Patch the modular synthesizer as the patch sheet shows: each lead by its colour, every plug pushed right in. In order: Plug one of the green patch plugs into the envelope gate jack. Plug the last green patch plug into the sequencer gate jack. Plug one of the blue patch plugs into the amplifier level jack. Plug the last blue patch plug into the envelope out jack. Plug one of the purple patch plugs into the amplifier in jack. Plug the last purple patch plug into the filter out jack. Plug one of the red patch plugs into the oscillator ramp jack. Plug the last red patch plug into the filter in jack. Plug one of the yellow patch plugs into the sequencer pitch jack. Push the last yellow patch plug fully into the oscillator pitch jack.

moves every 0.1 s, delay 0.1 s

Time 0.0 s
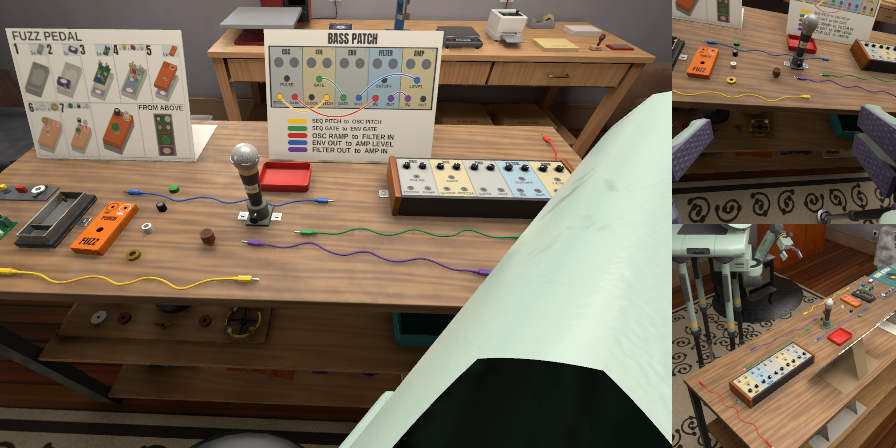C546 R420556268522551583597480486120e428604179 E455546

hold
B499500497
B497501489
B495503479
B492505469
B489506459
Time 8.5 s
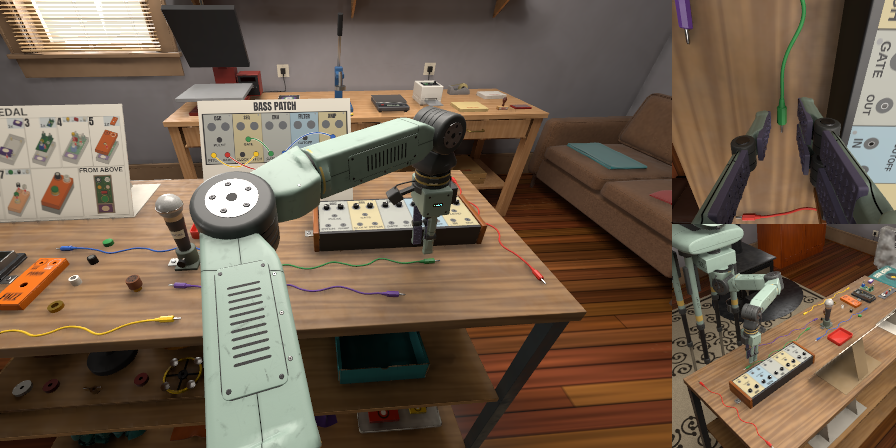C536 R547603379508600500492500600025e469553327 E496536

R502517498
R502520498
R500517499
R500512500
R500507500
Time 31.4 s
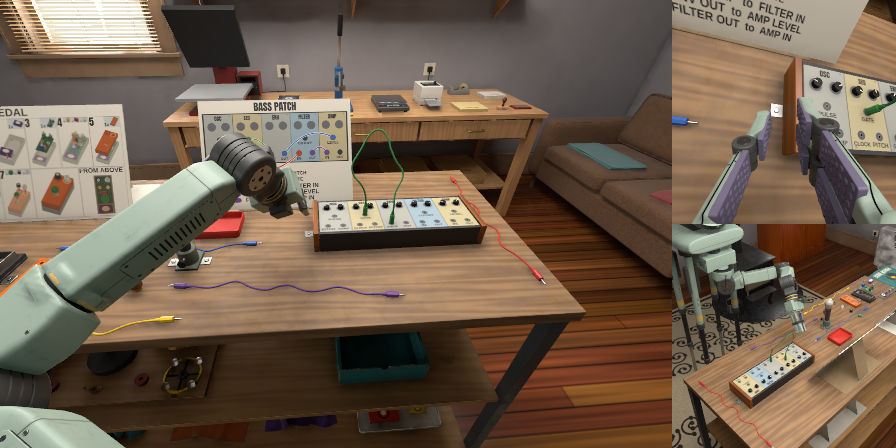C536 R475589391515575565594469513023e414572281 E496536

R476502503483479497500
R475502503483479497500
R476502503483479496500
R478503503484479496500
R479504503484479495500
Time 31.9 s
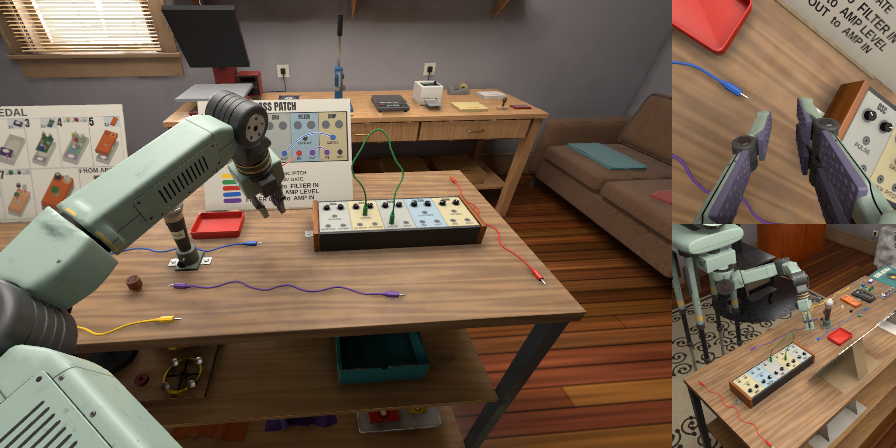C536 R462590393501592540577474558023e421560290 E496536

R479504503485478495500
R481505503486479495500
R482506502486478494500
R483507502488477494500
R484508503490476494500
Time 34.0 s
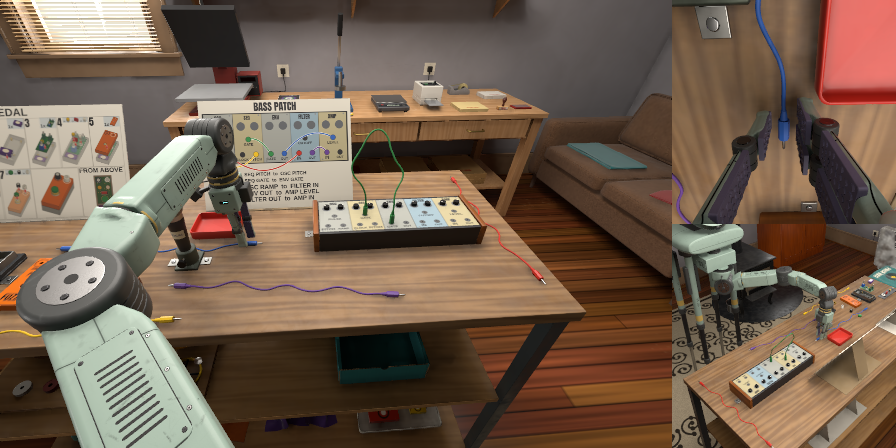C536 R443613395508600500496500600023e432565306 E496536

R500505500
R500503500500500500477
hold
hold
hold
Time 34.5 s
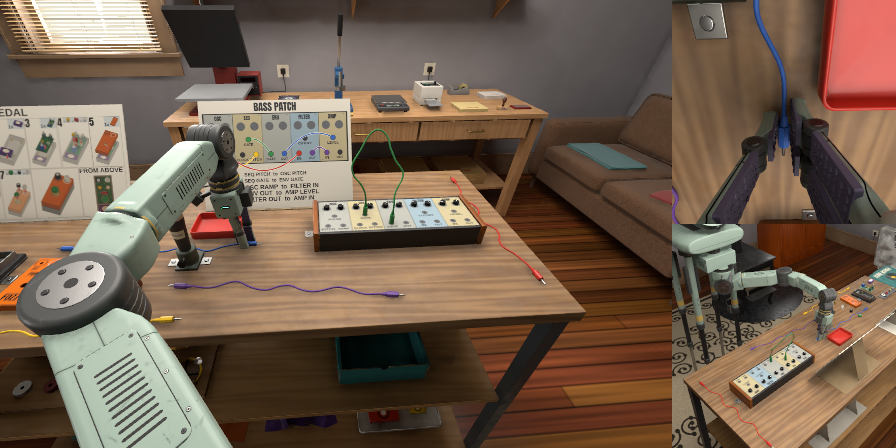C536 R443615395508600500496500600011e431566305 E496536

hold
hold
hold
hold
R501486500
R503471499500501501500
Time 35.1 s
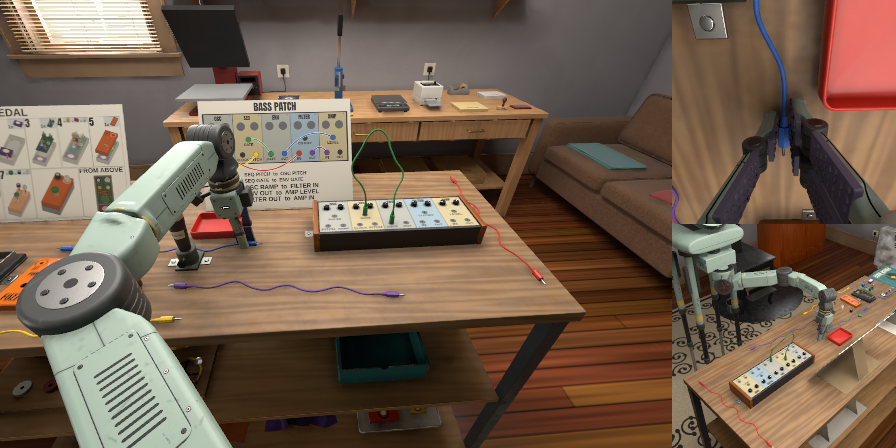C536 R443614395508600500496500600010e431566305 E496536

R510459498500504506500
R518453498500508511500
R525454497500511514500
R531458496501513514500e517473505
R533464496502514514500
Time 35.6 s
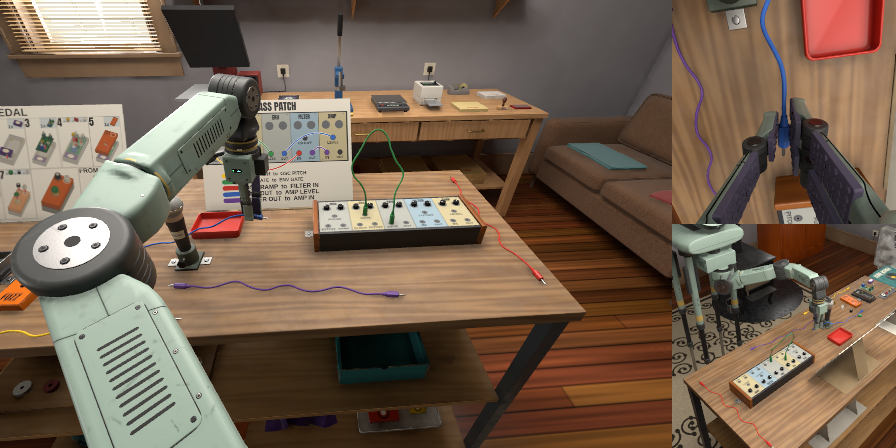C536 R454589393489599502512500599010e438550307 E496536

R535466496503515515500
R535468496503516515500
R534471497504517514500
R533474497506518514500
R533476496507520514500
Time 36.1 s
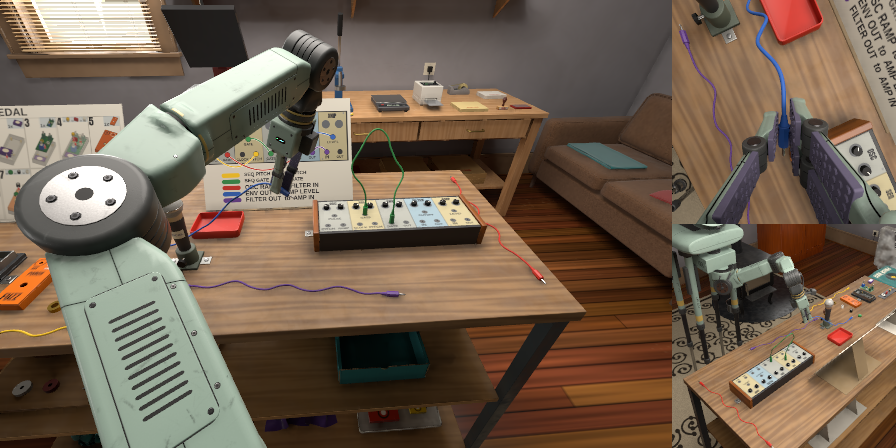C536 R471573391466593515539500592010e446539307 E496536

R532479496507520513500e505488495
R532481496508521511500e500498499
R532483495509521511500e496503499
R530485494510521510500e493507499
R531486491511522509500e491505496
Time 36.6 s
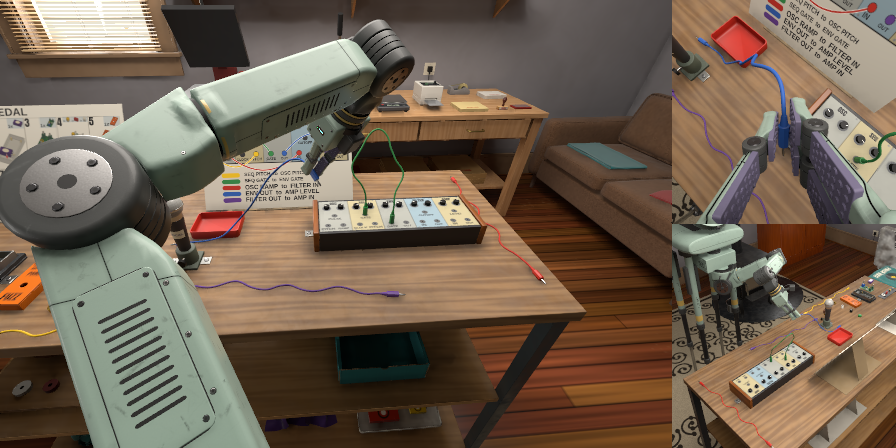C536 R489562389457579545572500569010e447534305 E496536

R531489488511521508500e490502493
R532492482511520507500e489509497
R533494476510519505500e488514499
R532497471509517504500
R534499467509516503500
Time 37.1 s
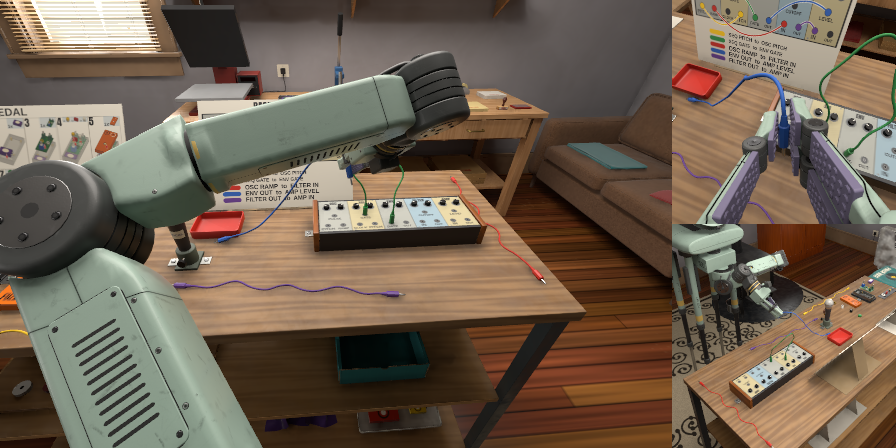C536 R507557378472561574593499536010e442538303 E496536

R538501464508515502500
R541504463507514502500
R544504465506512501500
R548503468505511501500
R551503474505509500500e535495525
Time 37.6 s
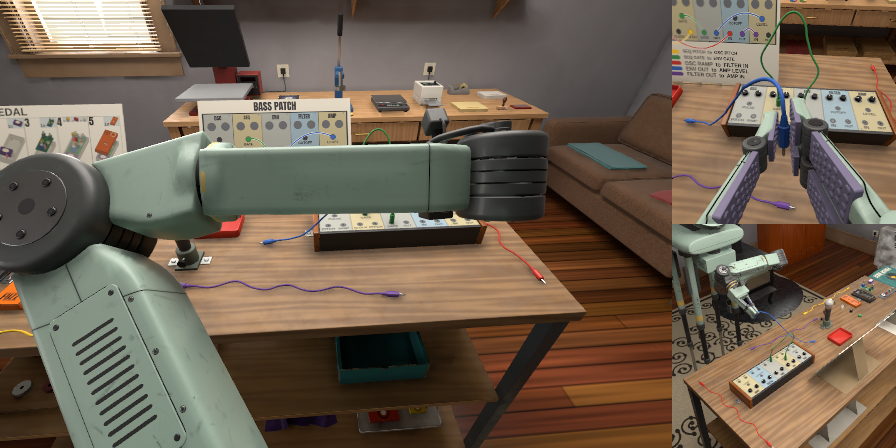C536 R529558359491548587599499511010e443537304 E496536

R553504480505507500500e544500532
R553504488504505500500e551494526
R553503494504503500500e554490520
R553503500504501500500e558502524
R552505508504499500500e558506521
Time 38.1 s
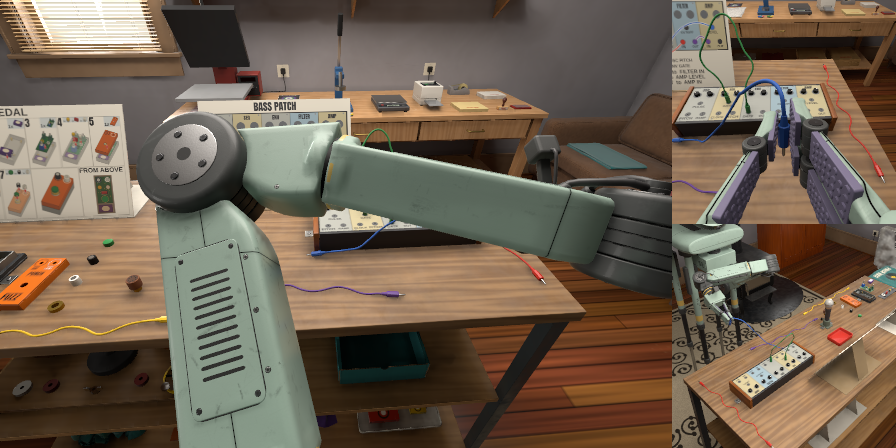C536 R558560351499540592600500501010e468533317 E496536

R549509517504497500500e555502513
R547511524505496500500e553503508
R538515533505495500500
R529519542505493500500
R518521547506493500500
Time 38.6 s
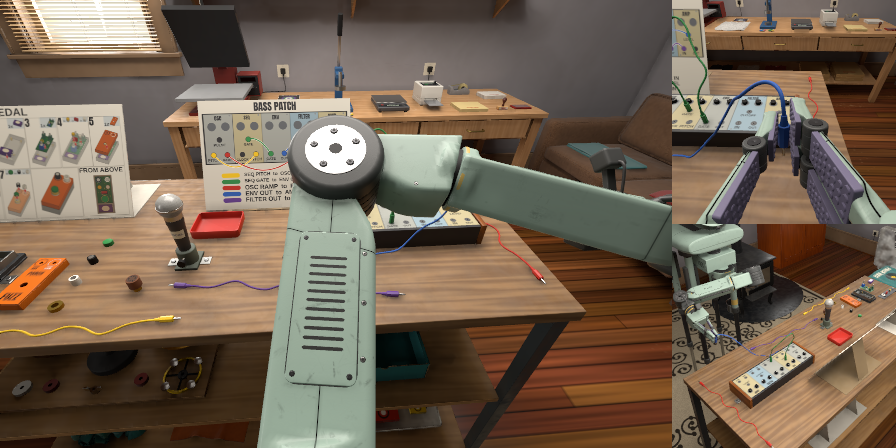C536 R583566364490532594599500511010e499536324 E496536

R508522551507493500500
R496522553508494501500
R486521552509496502500
R479523552509497502500e495510505
R476525548509498502500
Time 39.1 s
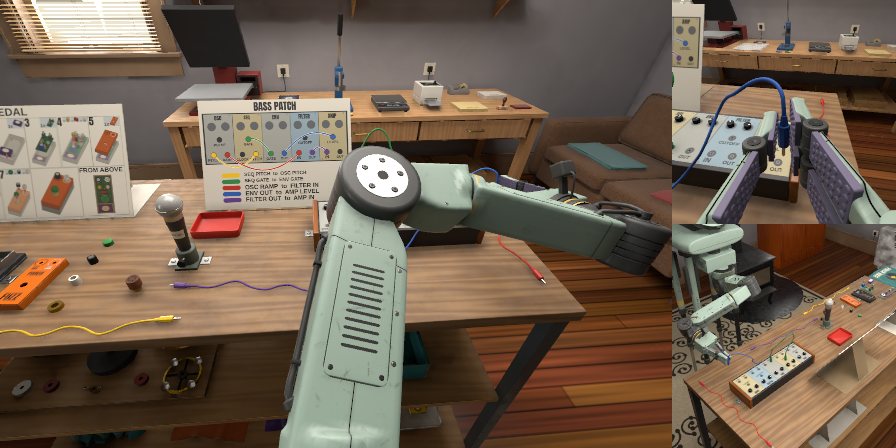C536 R583577391478518596597500522010e509545328 E496536

R479526538507499501500
R483527528504499501500
R489523518
R495516510
R498509505
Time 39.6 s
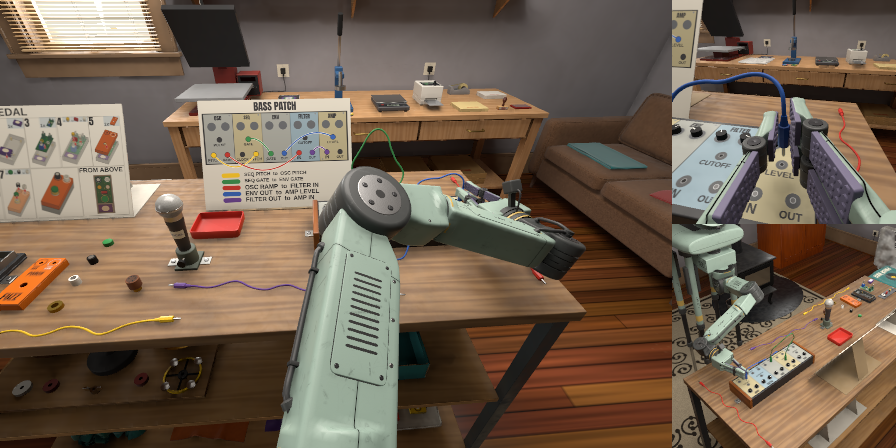C536 R576590407476508597597500525010e507553331 E496536

R499503502
hold
hold
R499503501
R498505501
R498506501
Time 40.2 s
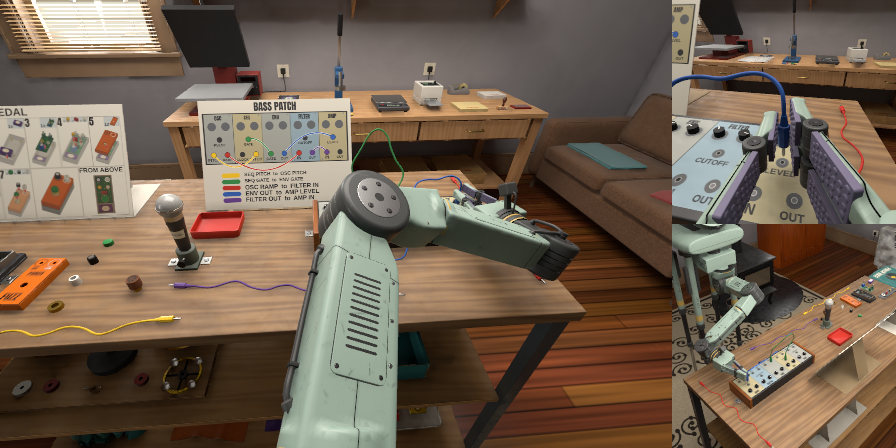C536 R575592408476509597597499525010e507555331 E496536

R499505500
R500506500
R500507500
R500504500
hold
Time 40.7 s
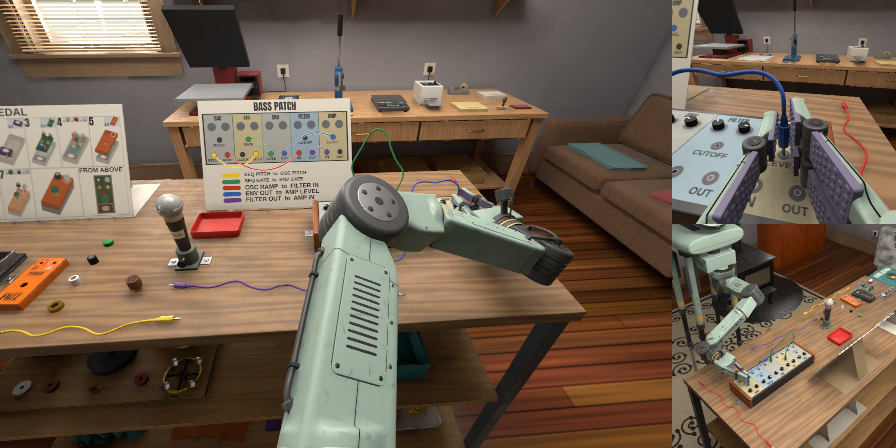C536 R575595408476508597597499524010e507557332 E496536

hold
R500506500
R500510500
R500512500
R500511500
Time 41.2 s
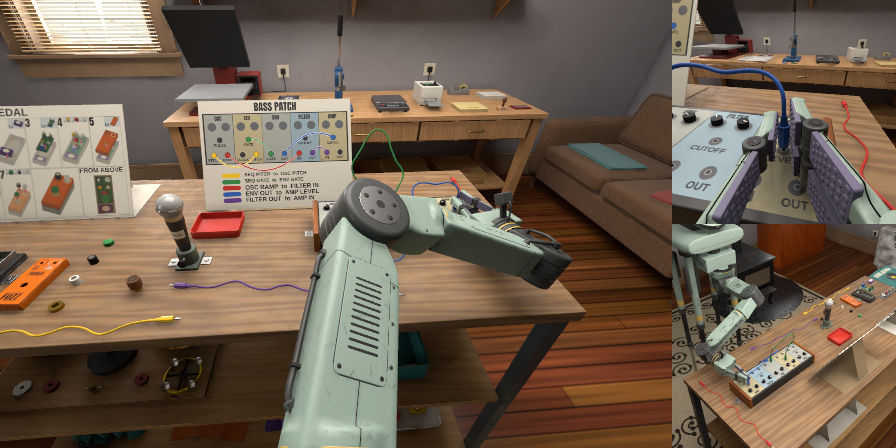C536 R575597409476507597597499525010e508558332 E496536

R500511500
R499511501
hold
hold
R500504500
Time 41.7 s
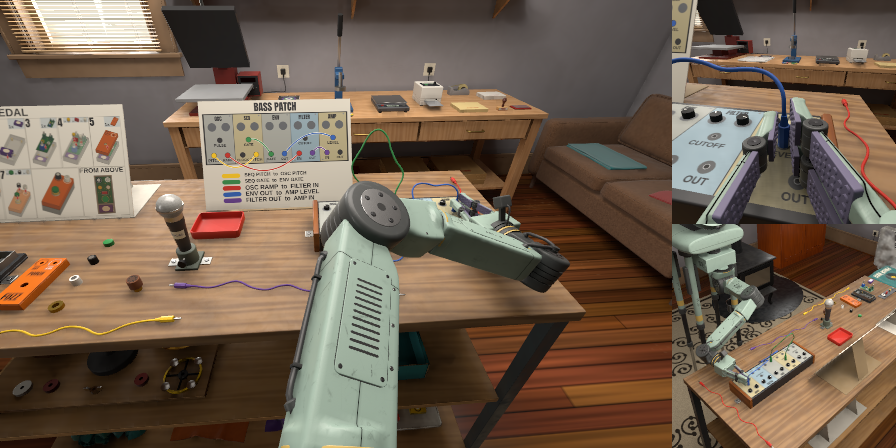C535 R575598409476507597597499524010e508559333 E496536

R500501500
R500499500
R499498500
hold
hold
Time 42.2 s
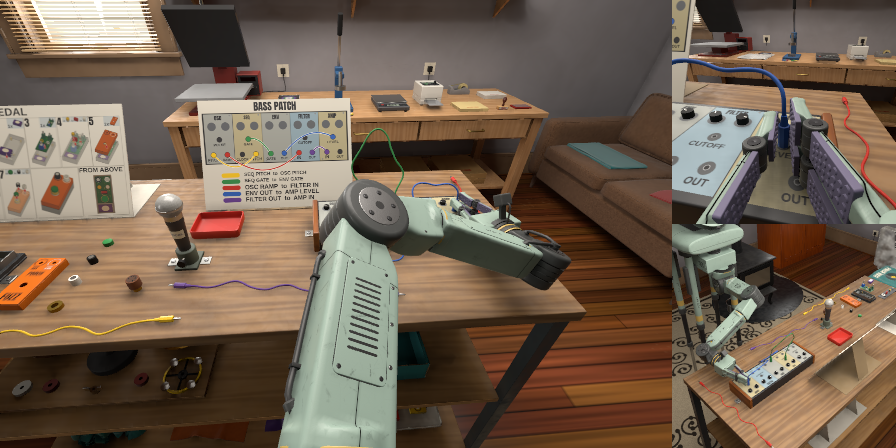C536 R575598408476509597597499524010e508558332 E496536

R500499500500500500513
R500499498
R503496487e502493498
R506493475499501500500
R506490467494504500500
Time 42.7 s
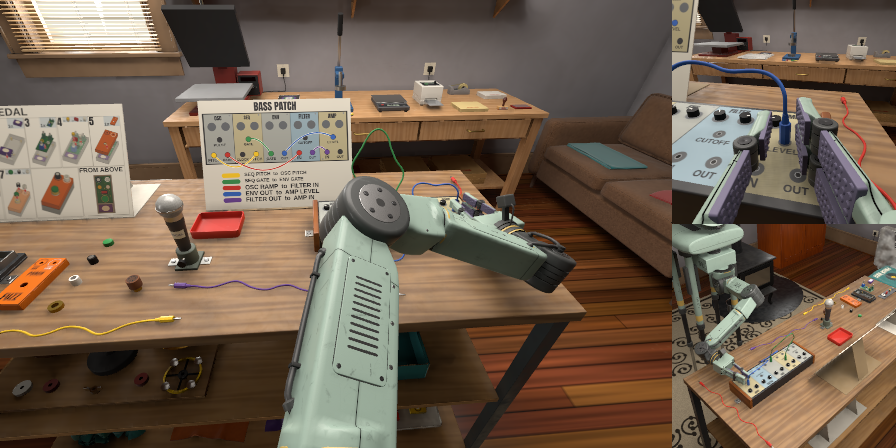C536 R576597404476509597597499524023e508557332 E496536

R503490465488508499500
R499493473482512500500
R495496481479515502500e455486495
R492497487479515504500e453497496
R490498490480515505500e455506497
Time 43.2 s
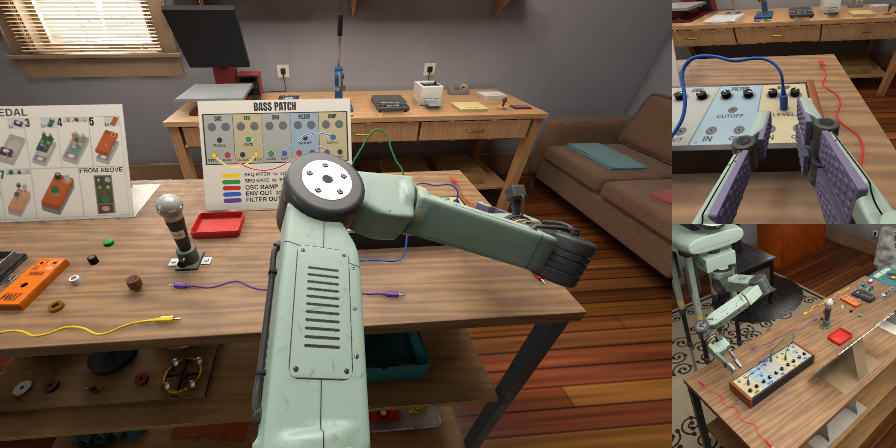C536 R575593390495536593600505503023e493548330 E496536

R488497492481515507500e459508496
R486496493482515508500e465504494
R485496494484515509500
R484496495486515509500
R482497495487514510500
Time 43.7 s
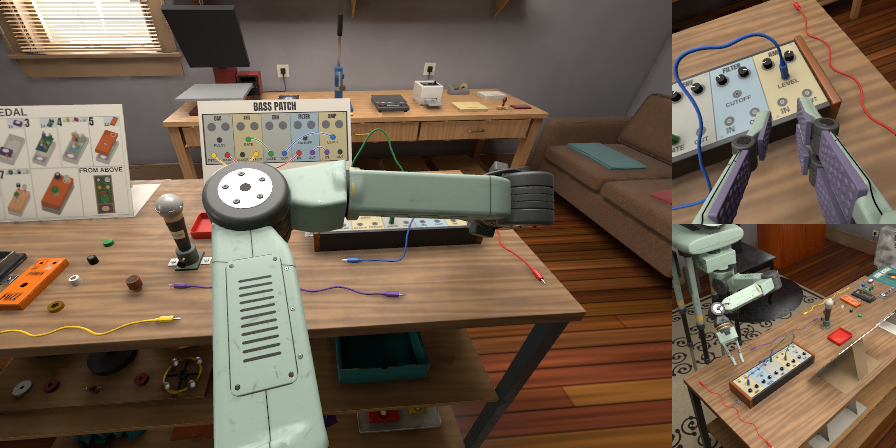C536 R568591385511565575595516472023e473549327 E496536

R481497495488513510500e482504495
R480496496489513510500e484512498
R477496497490514511500e486508497
R476495496491515511500
R475495496491515511500
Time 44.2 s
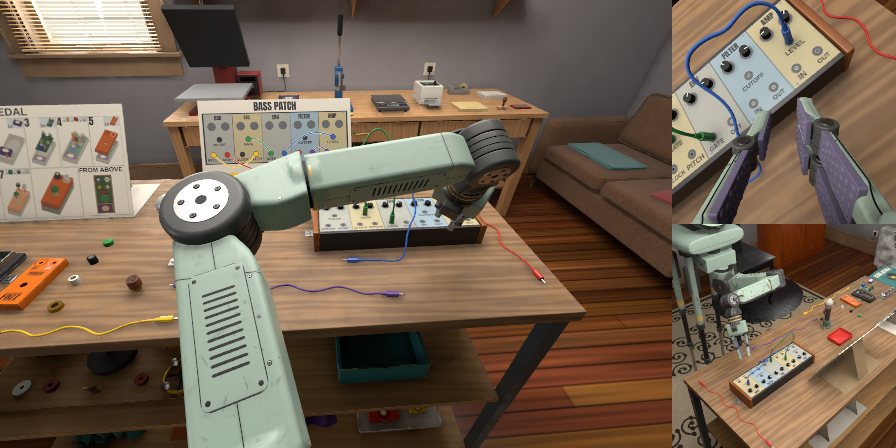C536 R555589383514583554577525442023e461551323 E496536

R474495496491515511500
R474495496492515511500
R472495495492516510500
R472495494492517510500
R472494495492517510500
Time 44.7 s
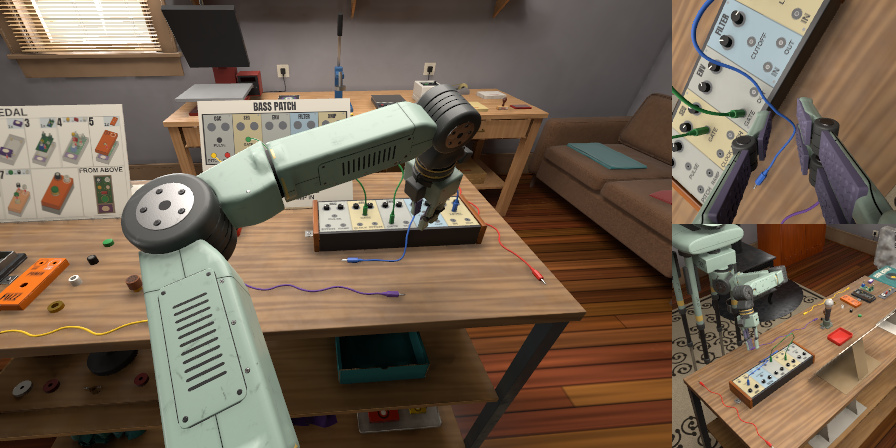C536 R542586380511592539553527420023e456550320 E496536

R472495494491518510500
R473496493491518509500
R474497493490519509500
R476498493490519509500e500495498
R477498493490519509500e501494498
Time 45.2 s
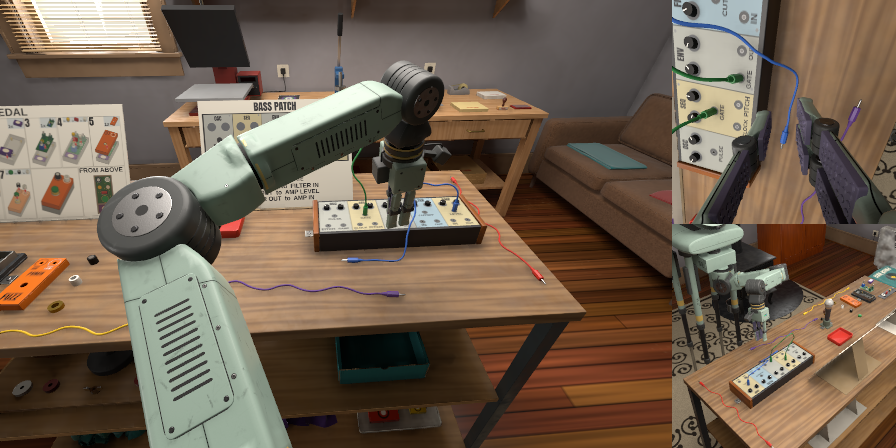C536 R527584377505598519517518403023e452549317 E496536

R479500492490519510500
R480504492489519510500
R484512494491515508500
R489520496494510505500
R495520498498505503500
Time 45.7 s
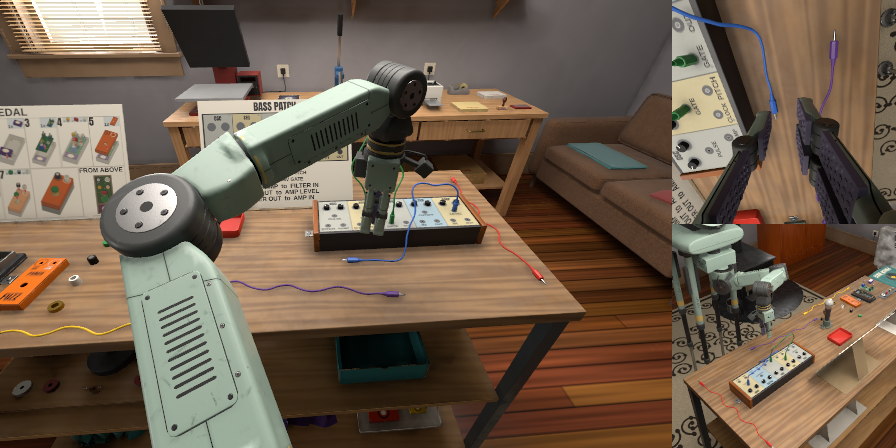C536 R517587373493600502484501401023e453549317 E496536

R498516499
R500509500
R500503500
hold
R500500500
R500502501500499500500
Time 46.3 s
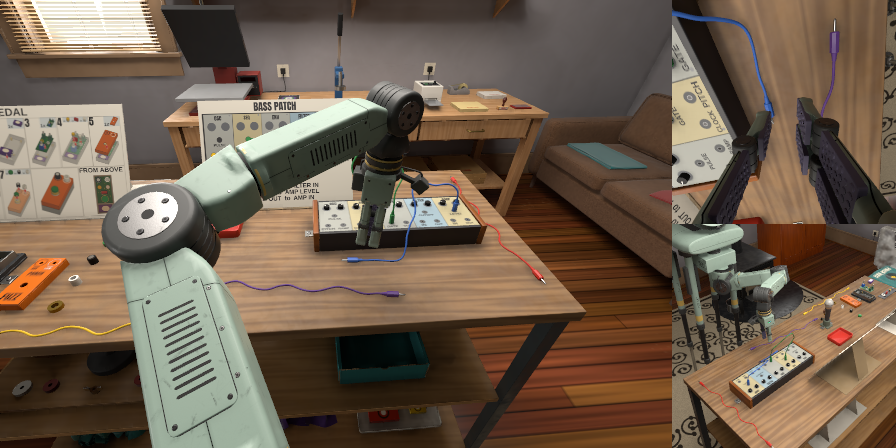C536 R516593372491600502481500402023e451552318 E496536

R497511507500495500500
R494521514500491499500
R493526516499490499500
R494524515500490500500
R496515509
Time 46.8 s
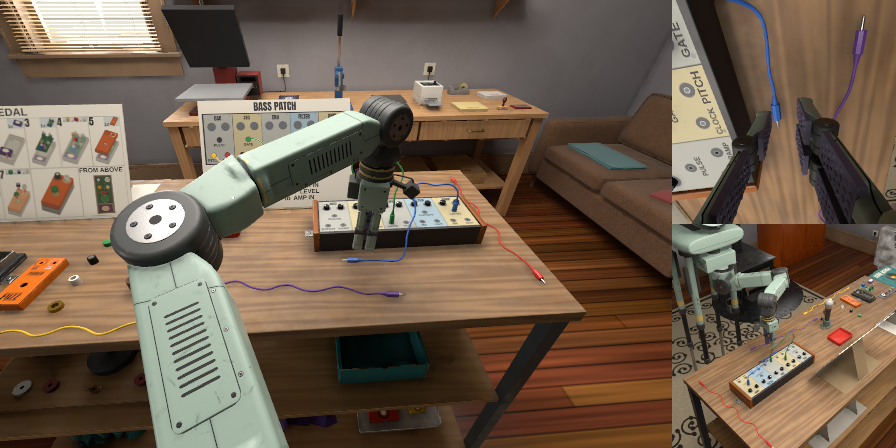C536 R514600377492600500492499400023e451555319 E496536

R499504503500498500500
hold
hold
R499508499501499500500
R499516499
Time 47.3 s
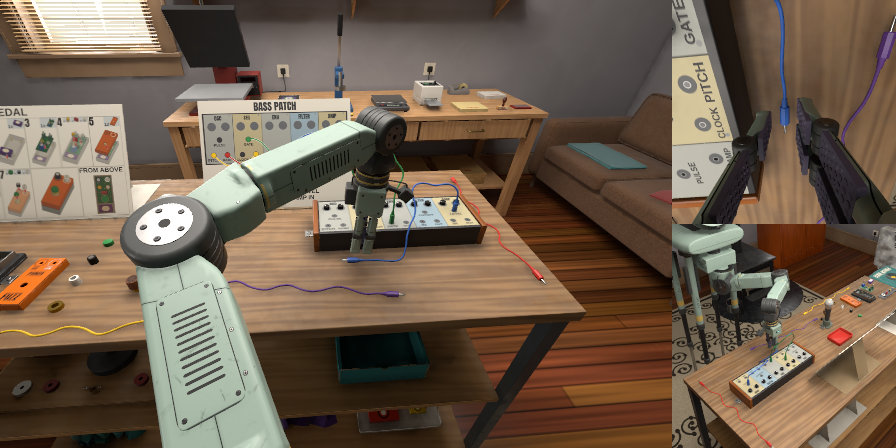C536 R513604380492600499498499400023e452557320 E496536

R500519500501499500500
R500519500
R499514500
R499510500500500500496
R500506500
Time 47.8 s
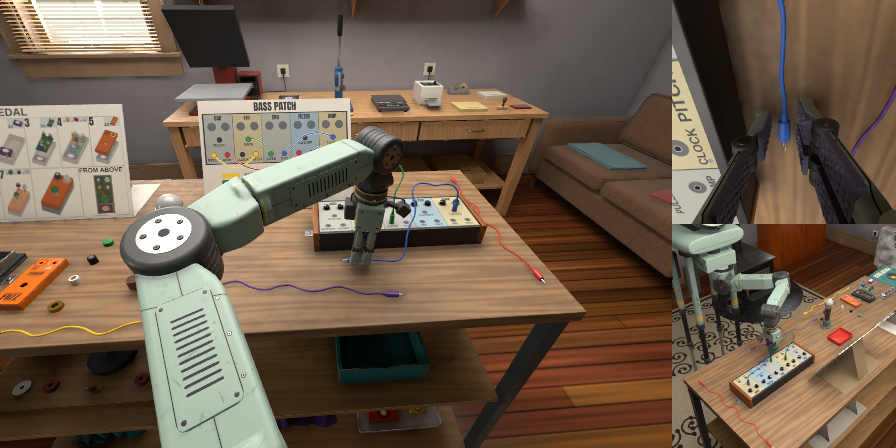C536 R512613380491600501499501400023e450561320 E496536

R500503500500500500477
hold
R500501500
hold
hold
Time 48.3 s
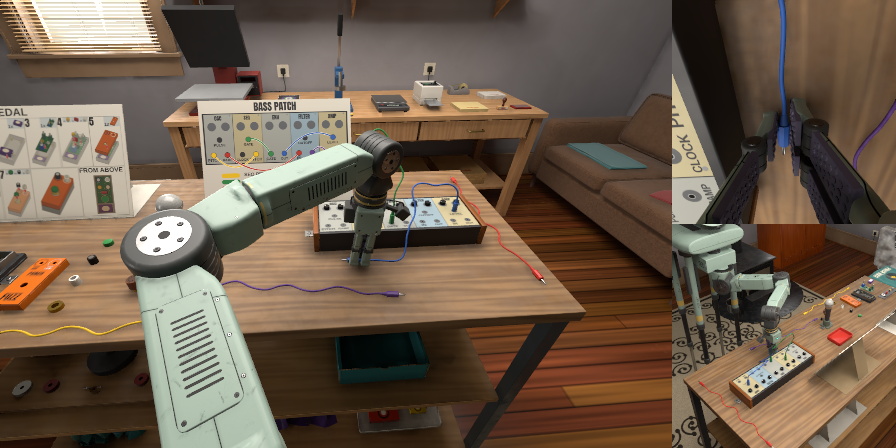C536 R512614380491600501499501400011e450562320 E496536

hold
hold
hold
R500487500500499500500
R500474500501497499500
R502470499506491497500
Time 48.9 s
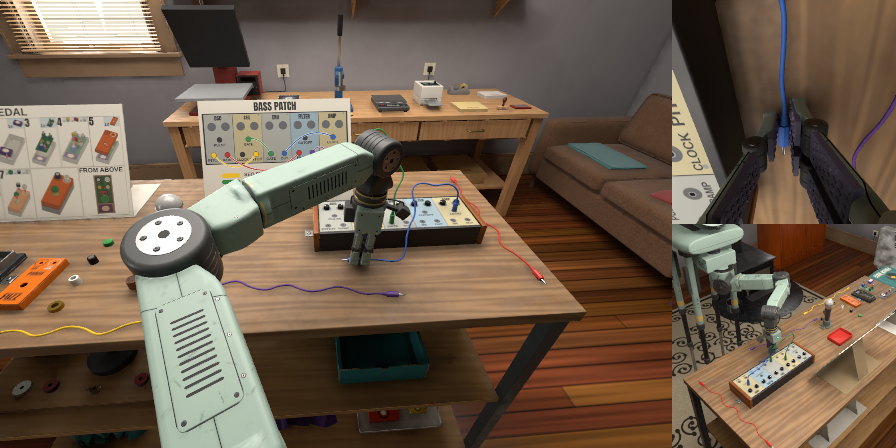C536 R512612379491600501500501400010e450561320 E496536

R504474498510483496500
R505479498511480495500
R505482498511479495500
R506482498511479496500
R508481498511478497500
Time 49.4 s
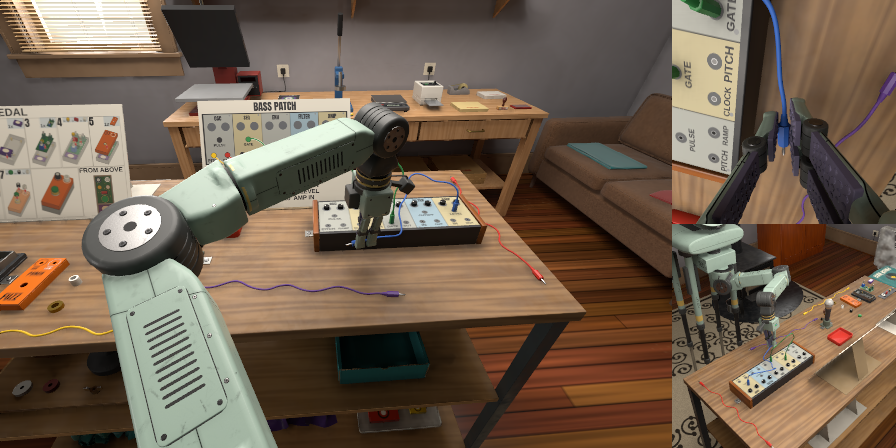C536 R514599379496599516529516406010e446554315 E496536

R510481498510478496500
R510481499510479496500
R511481500510479496500e505488498
R512481500509479495500e508491501
R514483501509480494500e508500506
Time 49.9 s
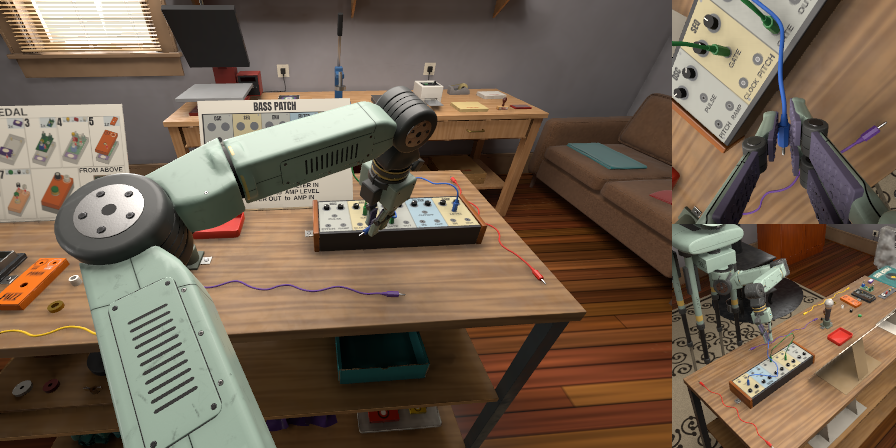C536 R520589378493594533566529431010e447546312 E496536

R515485503510481493500e508504508
R516487505511481491500e508499505
R517489506512481491500e508495503
R516492506513483490500
R515495508514485490500e505506506
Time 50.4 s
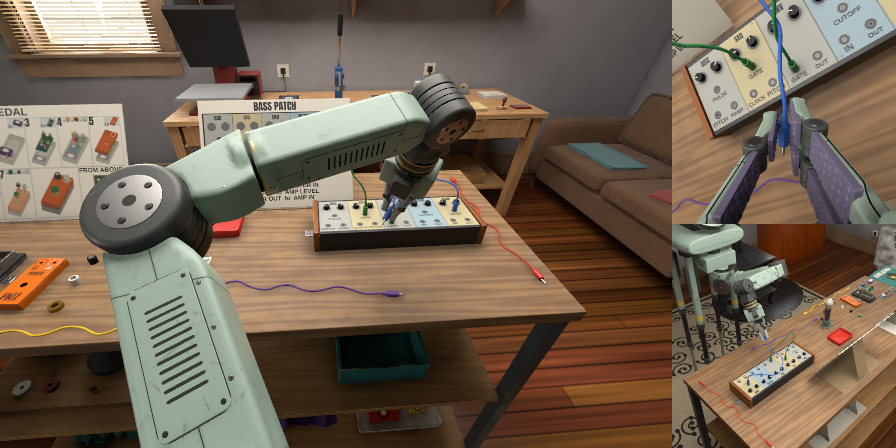C536 R528580380491587548590527466010e452544315 E496536

R514497509516485490500e505515510
R514500510517486491500e506511509
R513501509519488492500e507504506
R511502509520489493500
R510504510520489494500
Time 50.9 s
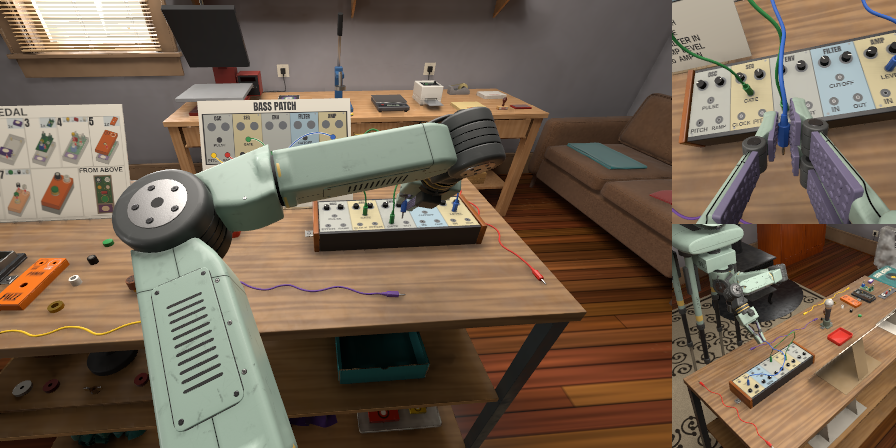C536 R536579385490571570599516499010e455548319 E496536

R509505510521490496500
R508506510522491498500
R507507510523491499500
R506509511523491501500e529498511
R506512512523491503500e534501513
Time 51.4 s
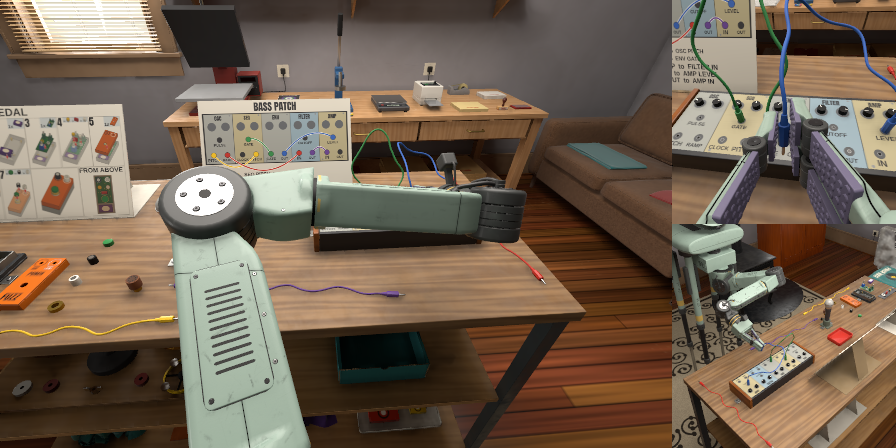C536 R541582390479538590598504521010e464549324 E496536

R504515513519493503500e532509513
R502518512512496503500e526507509
R500518507506498502500e518499504
R500515502e510499502
R500509500
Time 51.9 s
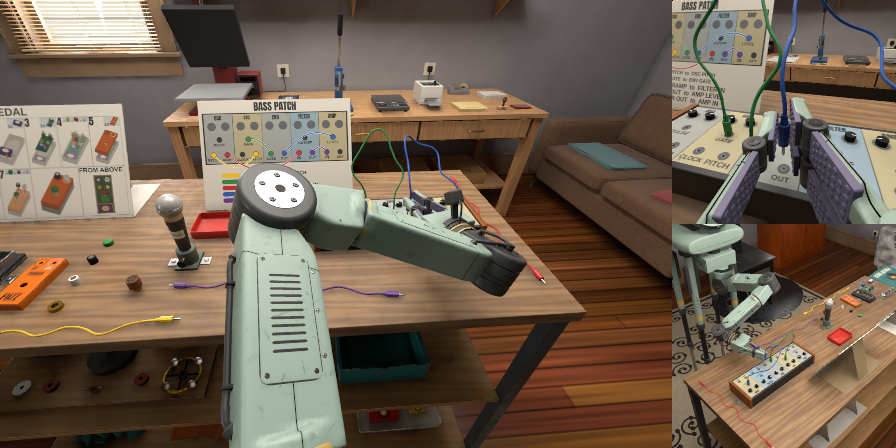C536 R542591396468509594595500533010e479551329 E496536

hold
hold
hold
hold
hold
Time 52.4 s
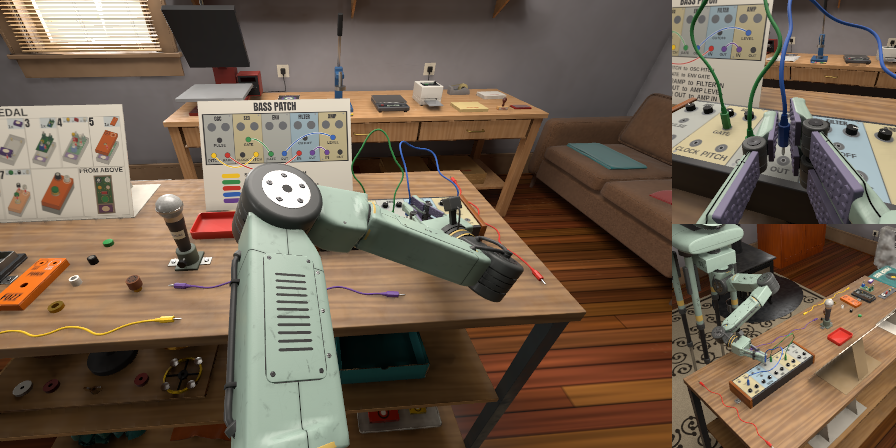C536 R542593396468509594595500533010e480551329 E496536

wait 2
R500501500
R500503500
R500504500
R500504500
R500505500
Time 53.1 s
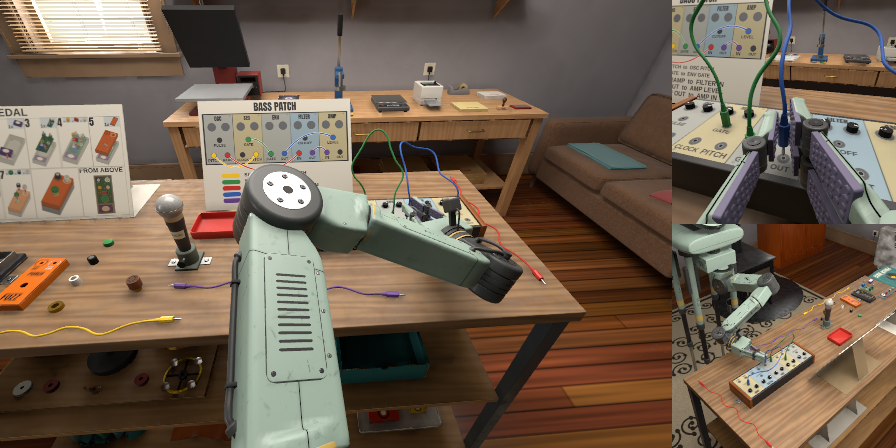C536 R542594396468509594595500533010e480552329 E496536

R500506500
R500504500
hold
hold
R500506500e503499500
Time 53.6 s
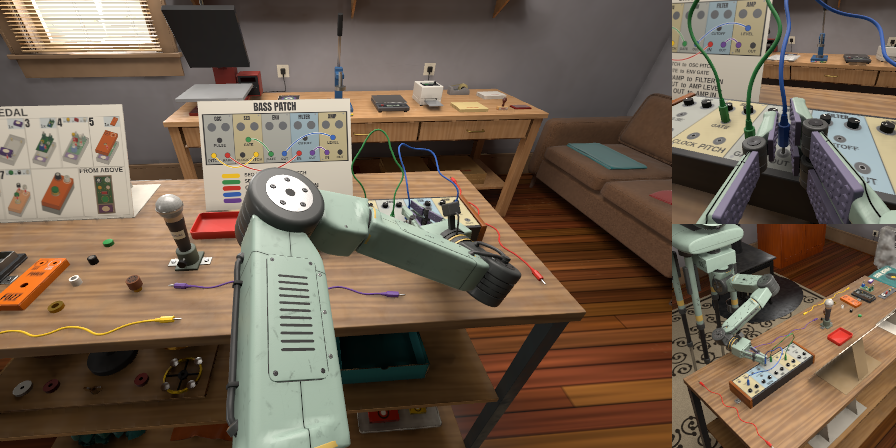C536 R543596396468509594595500533010e481553330 E496536

R500509500e506498500
R500511500e507497500
R500511500e506497500
R500511500e504499500
R500510501e501503501
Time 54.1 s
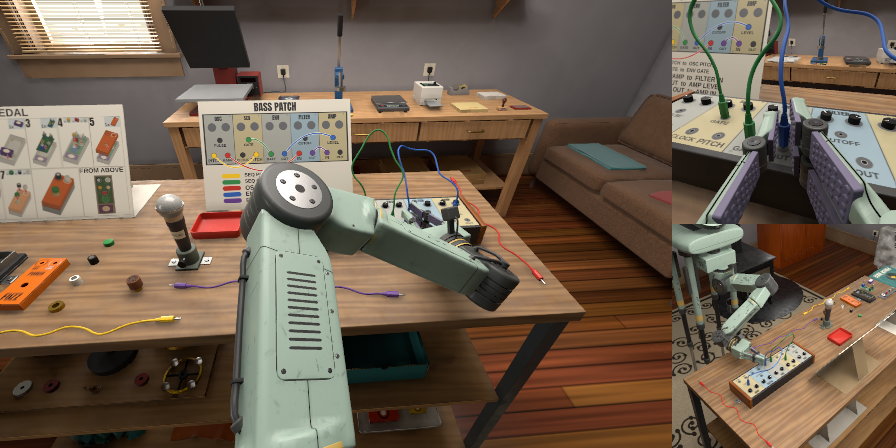C535 R543598396467507594595500533010e483551330 E496536

Re500503501
hold
R500504500
R500501500
R500499500
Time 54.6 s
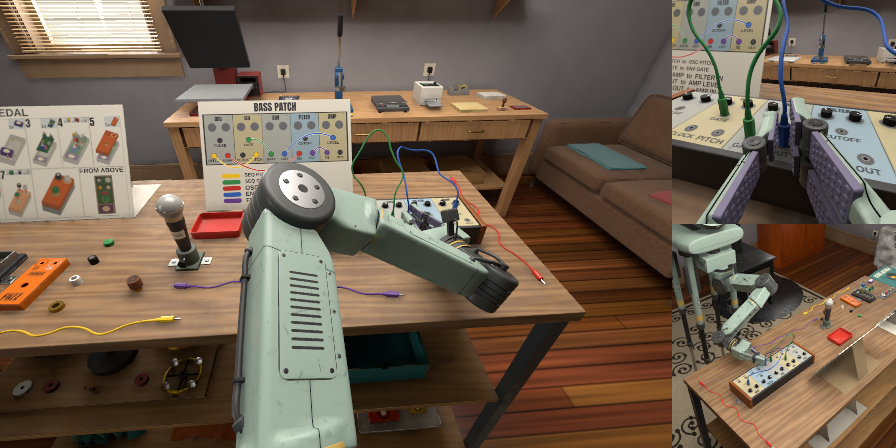C536 R543599396467507594595500533010e484551330 E496536

R500498500
hold
hold
hold
hold
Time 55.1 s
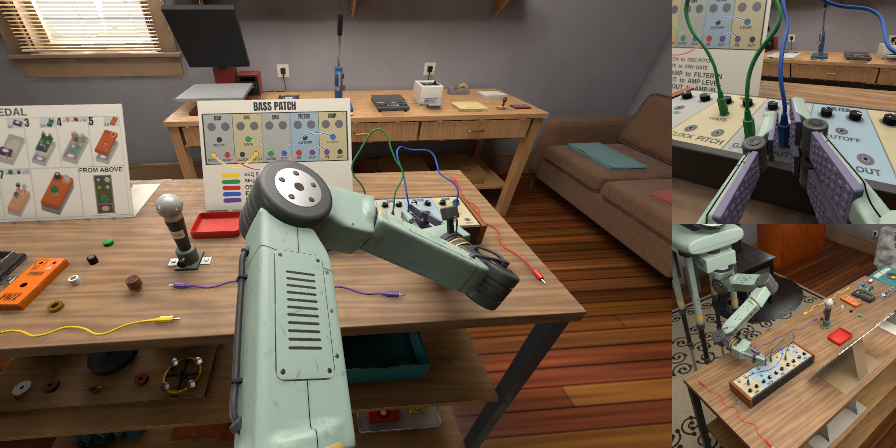C536 R542598396468509594595500533010e483550329 E496536

hold
R500499500501500500511
R501499498
R504497487
R507495477498500500500
R504496474491502495500
R498500476484504490504
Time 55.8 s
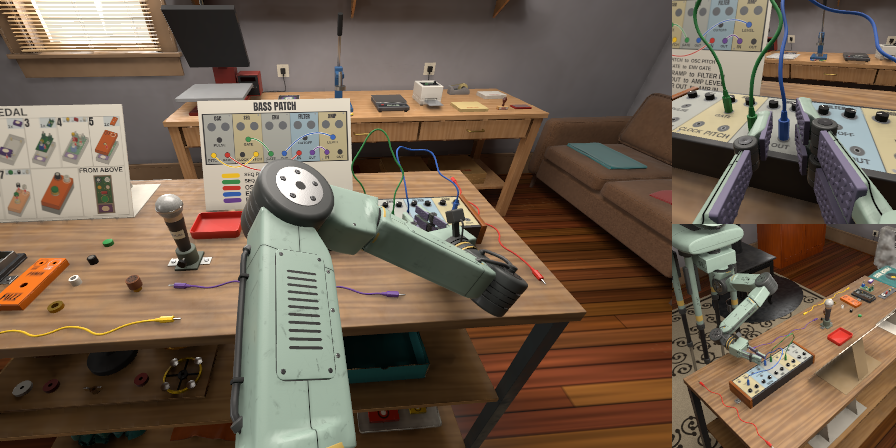C536 R544597391468510594595500532021e484549329 E496536

R493503481480504487500
R491504485479504484500e458499486
R489504486479502482500
R487504484480500481500
R485503483481497481500
